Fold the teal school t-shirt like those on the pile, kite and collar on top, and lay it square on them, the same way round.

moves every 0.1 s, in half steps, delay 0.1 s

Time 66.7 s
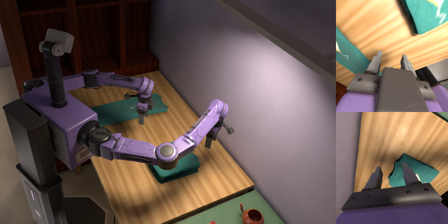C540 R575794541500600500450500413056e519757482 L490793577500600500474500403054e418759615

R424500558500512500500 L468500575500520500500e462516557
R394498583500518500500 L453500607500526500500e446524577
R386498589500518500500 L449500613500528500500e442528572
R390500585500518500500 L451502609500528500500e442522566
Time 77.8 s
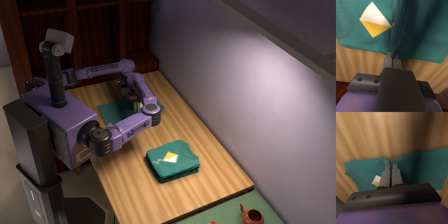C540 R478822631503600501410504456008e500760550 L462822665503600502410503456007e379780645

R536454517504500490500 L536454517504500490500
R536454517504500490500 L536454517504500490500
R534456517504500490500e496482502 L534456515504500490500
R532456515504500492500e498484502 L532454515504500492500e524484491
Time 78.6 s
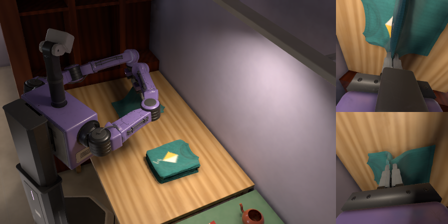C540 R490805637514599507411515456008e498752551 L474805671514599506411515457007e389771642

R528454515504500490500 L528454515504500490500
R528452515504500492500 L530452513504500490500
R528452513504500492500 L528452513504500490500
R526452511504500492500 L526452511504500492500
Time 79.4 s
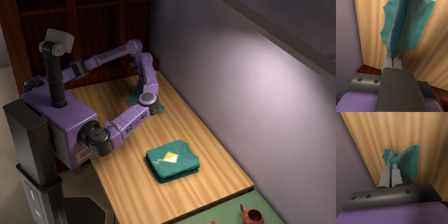C540 R498789641523597511413525457008e496745552 L482789675523597511413525458007e396761639

R508454504502500494500 L510454502504500494500
R508454500502500496500 L508454502
R506456500502500494500 L504454502502500494500
R506456500 L504456502
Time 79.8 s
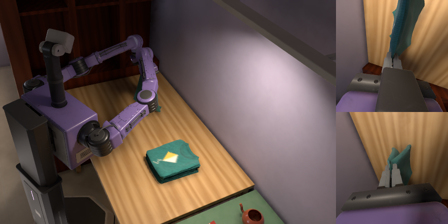C540 R500783642525596512414528458008e494742553 L484783675525596513414528458007e397757639

R504456502502500496500e492486502 L504456500502500494500
R502456502502500496500e492486502 L504456500
R502456502502500496500e490486502 L504456500502500496500
R502458500502500496500e490482502 L504456500502500496500
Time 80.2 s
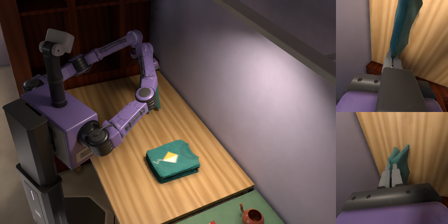C540 R501775642527595513415530458008e493739553 L485775676528595513414531458007e397753638

R504456500502500496500e488482502 L502458500
R504456500502500496500e488482502 L502456500502500496500
R502456500502500496500 L502458500
R500458500 L502456500502500496500
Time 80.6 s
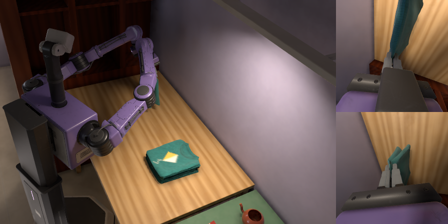C540 R501767642529594515415533458008e490735553 L485767676529595514415533459007e399748636

R500458498 L502458500
R502460498500500498500 L500460498
R500472498 L500472500
hold
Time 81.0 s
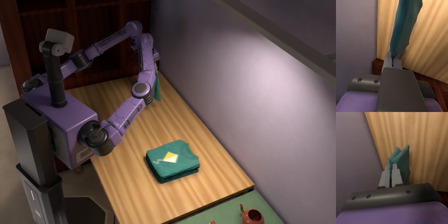C540 R501761642530594515415534458008e488733554 L486761676531594515415534459007e400744634

R500496500
hold
hold
hold
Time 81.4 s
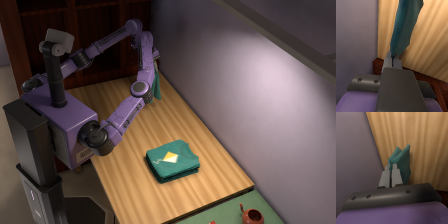C540 R501759642531594515416534458008e487732554 L486759676531594515415534459007e401742633

hold
hold
R500500500
hold
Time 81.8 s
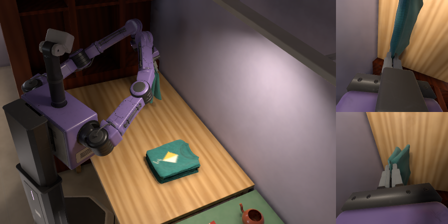C540 R501759642531594515416534458008e487732554 L486759676531594515415534459007e401742633

hold
hold
hold
hold
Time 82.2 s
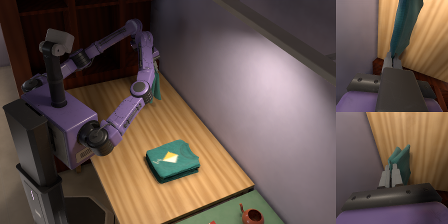C540 R501759642531594515416534458008e487732554 L486759676531594515415534459007e401742633

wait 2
B500500499
B500500492
B500500481
R502500498 B500500466
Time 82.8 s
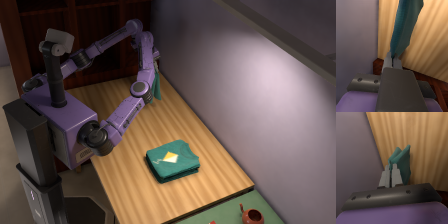C540 R503759640531594514415534460008e488732552 L488759674531594514415534461007e403742633

R504500496 L504500494 B500500454
L506498494 B500500442
R504498496 B500500433
R502498496 L502498498 B500500426
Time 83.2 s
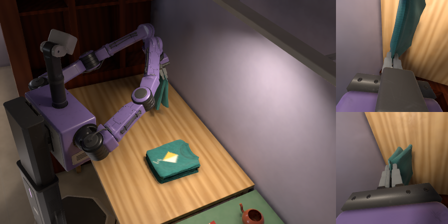C540 R517759625532594510411534471008e490732542 L507759660532594510410534472007e414742631

B500500421
R500498496502502500500 L500498498 B500500418
L500498498 B500500417
B500500418
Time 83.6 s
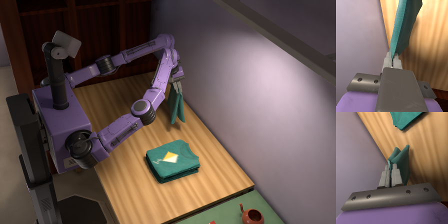C540 R536759594534594503406534492007e491732519 L534759631534594503406534492007e436742623

R498500500 B500500422
B500500429
R498500502 B500500438
B500500448
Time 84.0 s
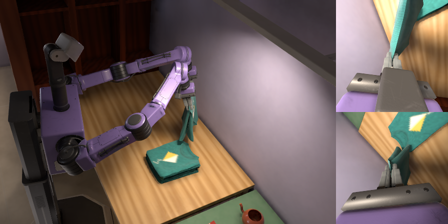C540 R547759561534594496407534512007e488732497 L553759598534594496407534512007e456742610

R498498504 L498500504 B500500459
B500500472
R498498504 L498500504 B500500486
R498500506498500500500 L498500506
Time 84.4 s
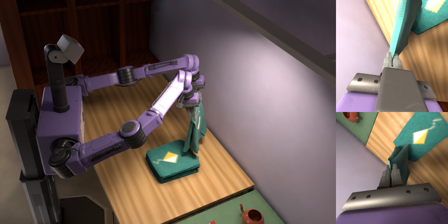C540 R550759544533594493409534522007e483732486 L559759580533594492409534522007e466742602

hold
hold
hold
hold
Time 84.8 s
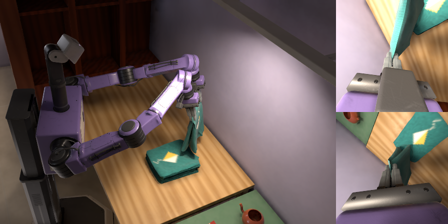C540 R550759545533594492409534522007e483732486 L559759581533594492409534522007e467742602

hold
hold
hold
hold
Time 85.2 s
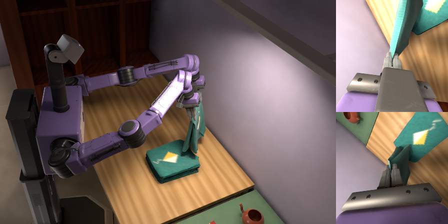C540 R550759545533594492409534522007e483732486 L559759581533594492409534522007e466742602

hold
hold
hold
hold
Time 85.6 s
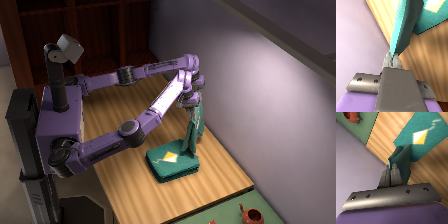C540 R550759545533594492409534522007e483732486 L559759581533594492409534522007e466742602

hold
hold
hold
hold
